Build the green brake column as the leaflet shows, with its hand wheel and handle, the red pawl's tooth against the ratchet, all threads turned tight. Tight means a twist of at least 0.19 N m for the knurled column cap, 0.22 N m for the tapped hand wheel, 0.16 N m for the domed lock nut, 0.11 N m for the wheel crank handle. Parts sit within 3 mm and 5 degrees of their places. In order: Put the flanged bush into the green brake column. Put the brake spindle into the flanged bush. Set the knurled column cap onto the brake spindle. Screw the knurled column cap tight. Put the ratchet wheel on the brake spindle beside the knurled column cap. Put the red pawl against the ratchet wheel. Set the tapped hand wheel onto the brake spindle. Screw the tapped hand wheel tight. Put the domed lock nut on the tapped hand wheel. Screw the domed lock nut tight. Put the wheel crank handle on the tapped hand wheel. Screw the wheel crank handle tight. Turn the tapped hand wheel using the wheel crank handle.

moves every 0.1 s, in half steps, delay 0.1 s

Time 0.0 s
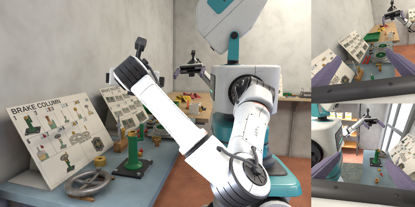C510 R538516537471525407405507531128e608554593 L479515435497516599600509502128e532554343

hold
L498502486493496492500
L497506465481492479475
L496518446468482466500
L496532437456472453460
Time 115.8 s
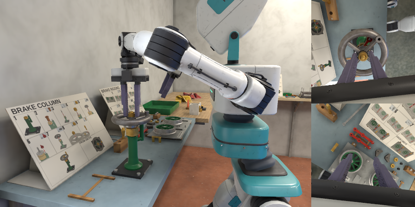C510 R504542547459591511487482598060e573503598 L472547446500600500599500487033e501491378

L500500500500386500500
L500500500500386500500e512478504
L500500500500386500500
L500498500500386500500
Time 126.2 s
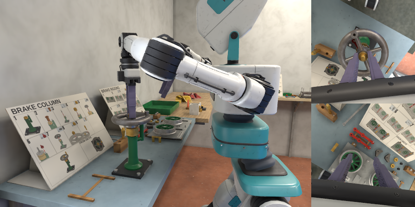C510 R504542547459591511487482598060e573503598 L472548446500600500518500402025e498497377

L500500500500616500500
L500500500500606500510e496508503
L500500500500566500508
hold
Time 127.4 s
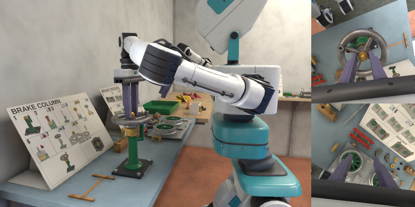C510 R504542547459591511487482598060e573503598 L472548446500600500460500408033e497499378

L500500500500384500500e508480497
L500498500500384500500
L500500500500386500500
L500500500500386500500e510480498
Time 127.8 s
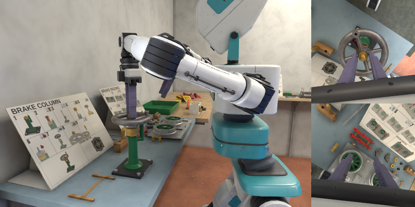C510 R504542547459591511487482598060e573503598 L472547446500600500545500411033e499496378

L500500500500386500500
L500500500502386501500
L500500500502384501500
L500500500500384500500e511478501
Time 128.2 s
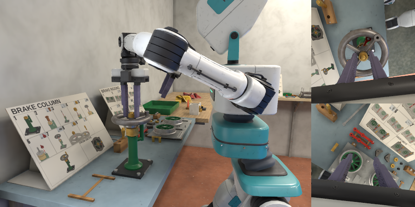C510 R504542547459591511487482598060e573503598 L472548446500600500597500477033e500492377

L500500500500386500500
L501498503500386500500
L500500500500386500500
L500500500500386500500e513476502
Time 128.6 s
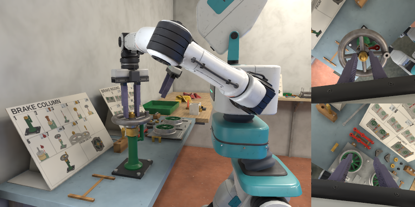C510 R504542547459591511487482598060e573503598 L472548446500600500580500561033e502488378

L501500498500384500500
L500498500500384500500
L500500500500386500500e514474507
L499500502500386500500
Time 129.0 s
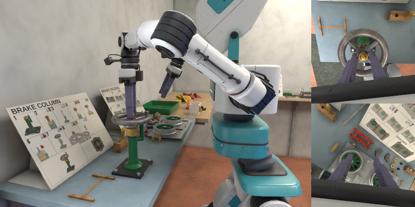C510 R504542547459591511487482598060e573503598 L472547446500600500504500600033e505483378

L500500500499386502500
L500500500500386500500
L500500500500386500500
L500500500500392500467e520470514
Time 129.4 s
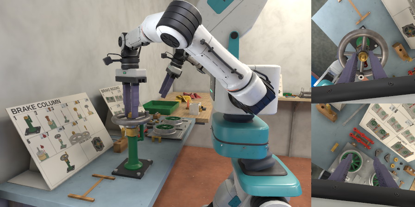C510 R504542547459591511487482598060e573503598 L472548446500600500426500567033e508477380

L500500500500428500500
L500498500500470500500
L500500500500492500500
L500500500500498500500
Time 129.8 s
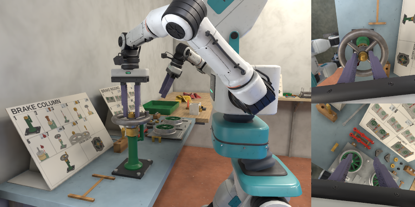C510 R504542547459591511487482598060e573503598 L472547446500600500402500518032e511473382

hold
hold
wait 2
L500500500500546500500
L500500500500590500500
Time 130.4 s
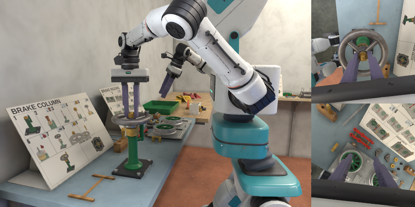C510 R504542547459591511487482598060e573503598 L472547446500600500401500517025e511473382

L500500500500604500500
L500500500500606500500
L500500500500606500500
L500500500500606500500e489518495
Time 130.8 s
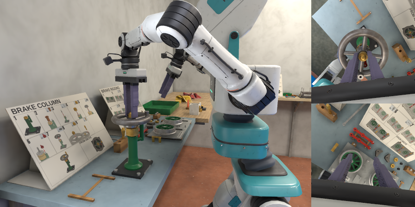C510 R504542547459591511487482598060e573503598 L472547446500600500439500579025e507479380

L500500500500606500500
L500500500500606500500
L500500500500606500500
L500500500500606500500
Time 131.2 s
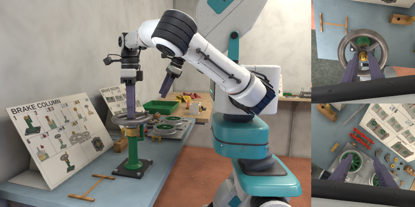C510 R504542547459591511487482598060e573503598 L472548446500600500516500599025e505484378

L500500500500606500500e492516498
L500500500500606500500
L500500500500606500500
L500500500500606500500
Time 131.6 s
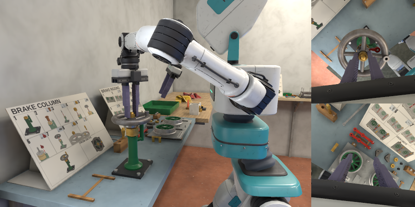C510 R504542547459591511487482598060e573503598 L472548446500600500582500557025e502488378

L499500502500606500500e491516500
L498500504500606500500
L499500506500606500500
L498500508500606500500e493512505
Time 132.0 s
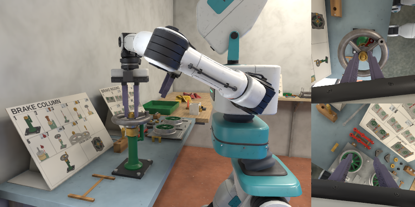C510 R504542547459591511487482597060e573503598 L472548446500600500598500479025e500492378

L499500511502606501500e493510505
L499500511502606501500e492516503
L500500509503600499500e493516501
L498500508504588500500e496512500
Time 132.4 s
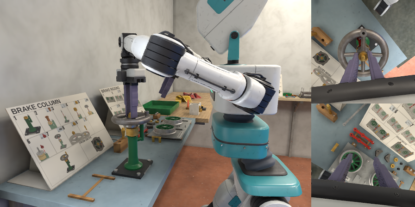C510 R504542547459591511487482597060e573503598 L472548446500600499553499415025e498495379

L498500508504572502500
L498502508504554502500
L498502508502530501500
hold
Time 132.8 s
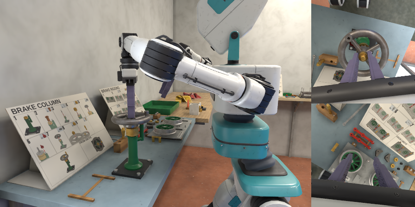C510 R504542547459591511487482598060e573503598 L472548446500600499501499400025e498498379

hold
L498502508503514499500
L498502508503524499500
L498502508504524502500
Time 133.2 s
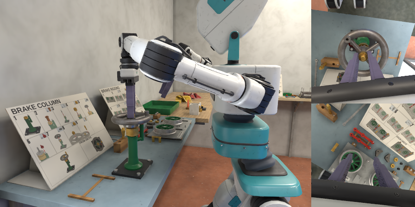C510 R504542547459591511487482598060e573503598 L472548446501600499492499400024e497498379

L500502509504520502500
L499502511502512501500
hold
hold
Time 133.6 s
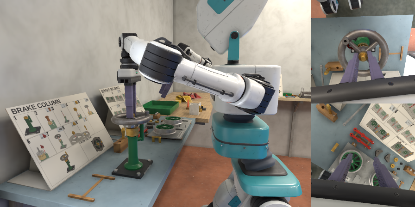C510 R504542547459591511487482597060e573503598 L472548446500600499479499402024e497499379

L500500504504500502500
L500500500504496502510
L501500498502496501509
hold
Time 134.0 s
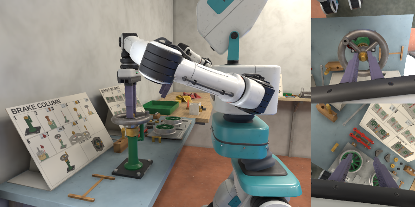C510 R504542547459591511487482598060e573503598 L472548446500600500480500402024e497499378

hold
L500496500
L500476500e505482503
L498454504500496500500e512458511
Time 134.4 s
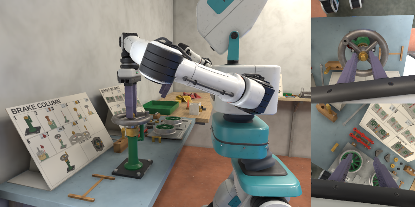C510 R504542547459591511487482598060e573503598 L472547446500600500481500402033e497499378

L494448521500484500500e508454529
L486456545500468500500e499464551
L477484571500446500503e489476575
L471512593500430500504e485486591
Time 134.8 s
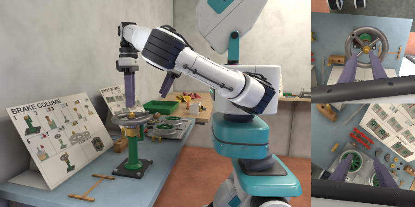C510 R504542547459591511487482597060e573503598 L470537451500600500494500400033e499490384

L471528597500422500500
L473538589502418501500
L474546583501416503500
L474552579501416503500
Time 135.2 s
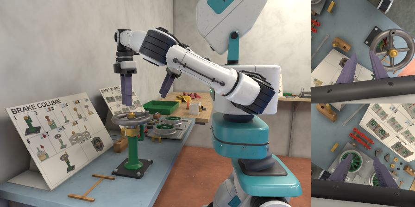C510 R504542547459591511487482598060e573503598 L465542471501600500549499413037e496489405

L474558579501416503500
L475566577502418501500
L476574575502422501500
L477576571501432503500
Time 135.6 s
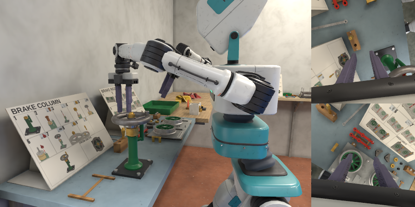C510 R504542547459591511487482597060e573503598 L459554488501600499591499460037e496495424

L484562555501452503500
L489544535501472503500
L492524516501486503500
hold
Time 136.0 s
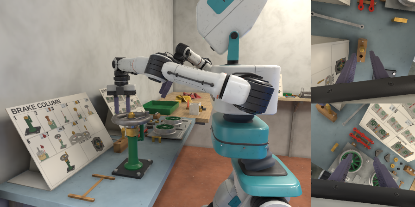C510 R504542547459591511487482598060e573503598 L456567500501600499600499497037e498504439

hold
L500500500
L500504500
L500520500
